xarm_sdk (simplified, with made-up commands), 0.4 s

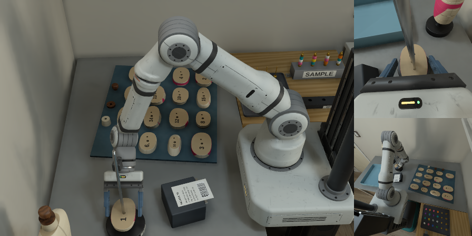R 538 161 78, 3 73 -68, 100 -4 0, 85. Base. Camera 404 871 1153, -2 -72 -70, -100 4 0
arm.set_servo_cartesian([538.3, 160.6, 77.8, 180.0, -47.1, 87.8])
arm.set_gripper_position(655)
base.move(0.0, 0.0, 0.0)

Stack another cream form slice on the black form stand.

arm.set_servo_cartesian([535.3, 118.7, 102.4, 180.0, -46.5, 87.8])
